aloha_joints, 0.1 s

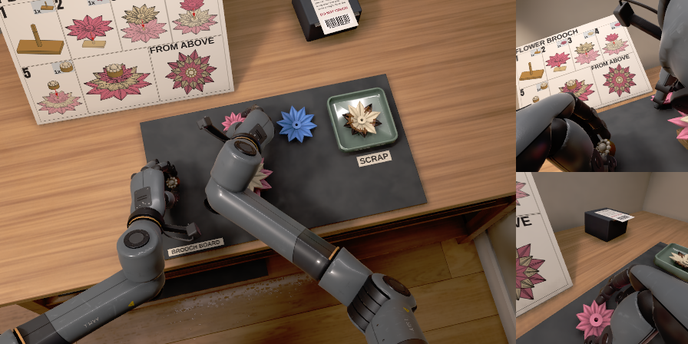R joints 33 12 -46 75 -9 -74 121, 673 -45 24, 38 33 -86, 56 -82 -7, 26, tips 17 17 123, 26 75 125, 6 44 68, -13 40 61. L joints 23 51 -63 111 -17 -53 110, 558 98 44, 35 -30 -89, -93 -23 -29, 19, tips 16 -28 123, 25 -64 125, 6 -63 124, -13 -41 61. Torso joints 687. Camera 128 -9 1280, 33 -5 -94, -12 -99 1
[0.400, 0.894, -1.106, 1.945, -0.304, -0.931, 1.911, 0.20, 0.016, -0.028, 0.123, 0.025, -0.064, 0.125, 0.006, -0.063, 0.124, -0.013, -0.041, 0.061, 0.574, 0.206, -0.798, 1.313, -0.162, -1.299, 2.110, 0.27, 0.017, 0.017, 0.123, 0.026, 0.075, 0.125, 0.006, 0.044, 0.068, -0.013, 0.040, 0.061, 0.687]

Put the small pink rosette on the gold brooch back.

[0.399, 0.893, -1.107, 1.943, -0.307, -0.930, 1.913, 0.04, 0.017, -0.032, 0.123, 0.025, -0.062, 0.124, 0.006, -0.062, 0.124, -0.013, -0.041, 0.060, 0.585, 0.222, -0.791, 1.372, -0.139, -1.351, 2.091, 0.11, 0.018, 0.023, 0.123, 0.026, 0.069, 0.124, 0.006, 0.044, 0.067, -0.013, 0.041, 0.060, 0.688]
